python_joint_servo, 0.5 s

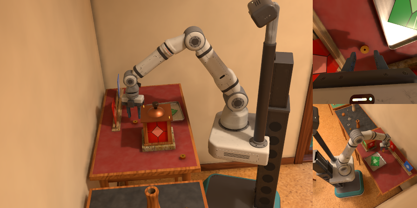R joints -18 27 99 0 53 -75, 570 170 55, 1 0 -100, -100 -6 -1, 46. Torso joints 417. Base. Camera -48 1533 997, 29 -81 -51, -95 -30 -6
arm.servo_j([-0.321, 0.471, 1.732, 0.001, 0.932, -1.314])
arm.gripper.move(0.046)
torso.move(0.417)
base.move(0.000, 0.000, 0.000)

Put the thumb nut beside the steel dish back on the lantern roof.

arm.servo_j([-0.321, 0.521, 1.771, 0.002, 0.843, -1.314])
